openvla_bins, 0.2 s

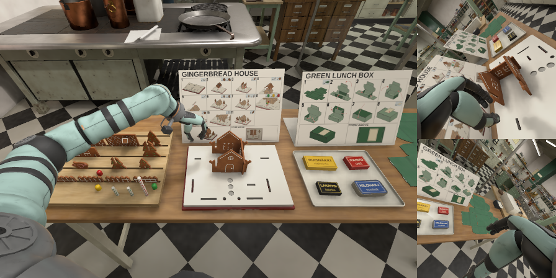R 503 46 236, 1 71 71, 73 -49 48, 81, tips 13 -10 103, 18 89 104, 3 90 105. L -42 -5 685, 4 71 71, -92 30 -25, 21, tips 12 -23 105, 17 -56 106, 4 -56 106. Base. Camera 1484, -1 -70 -71

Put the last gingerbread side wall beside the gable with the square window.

128 128 128 128 128 128 255 128 128 128 128 128 128 128 128 128 91 128 132 129 110 112 65 128 128 128 128 128 128 128 128 128 128 128 128
